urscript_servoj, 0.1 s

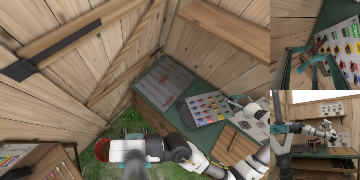R joints 131 128 -91 99 -87 85 12, 318 -667 277, 70 3 -71, -55 66 -51, 45, tips 0 -20 200, -38 -22 122, -19 11 200. Torso joints 391. Base. Camera 47 -13 1034, 42 0 -91, -1 -100 -1
servoj([2.2825, 2.2425, -1.5929, 1.7322, -1.5114, 1.4845, 0.2040])
rq_move(190)
set_thumb([0.000, -0.020, 0.200])
set_index([-0.038, -0.022, 0.122])
set_middle([-0.019, 0.011, 0.200])
set_torso([0.391])
set_base([0.000, 0.000, 0.0000])

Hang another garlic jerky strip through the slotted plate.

servoj([2.2514, 2.1889, -1.6234, 1.6861, -1.5436, 1.5164, 0.2316])
rq_move(212)
set_thumb([0.000, -0.018, 0.199])
set_middle([-0.016, 0.008, 0.199])
set_base([0.000, 0.000, -0.0001])
